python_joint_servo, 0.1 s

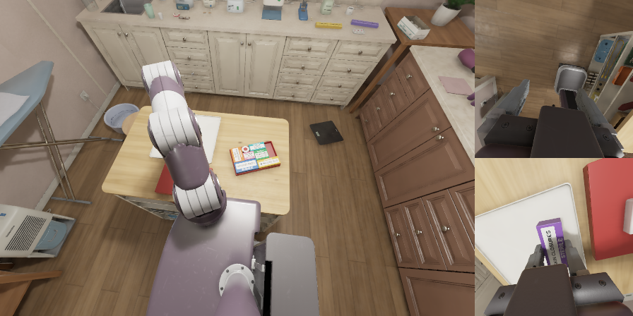R joints 63 42 35 80 1 21 123, 248 -552 108, 1 -1 -100, 12 99 -1, 43. L joints 18 24 19 109 0 28 -18, 399 300 243, 0 0 -100, 0 -100 0, 94. Torso joints 878. Base. Head -83 62. Camera -50 -65 885, 6 -47 -88, -99 -12 0
right.servo_j([1.099, 0.734, 0.617, 1.401, 0.018, 0.370, 2.150])
right.gripper.move(0.043)
left.servo_j([0.318, 0.411, 0.340, 1.895, 0.001, 0.496, -0.319])
left.gripper.move(0.094)
torso.move(0.878)
base.move(0.000, 0.000, 0.000)
head.move(-1.449, 1.077)

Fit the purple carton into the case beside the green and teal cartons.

right.servo_j([1.225, 0.697, 0.648, 1.453, -0.009, 0.328, 2.190])
right.gripper.move(0.041)
left.servo_j([0.318, 0.413, 0.340, 1.893, 0.001, 0.497, -0.319])
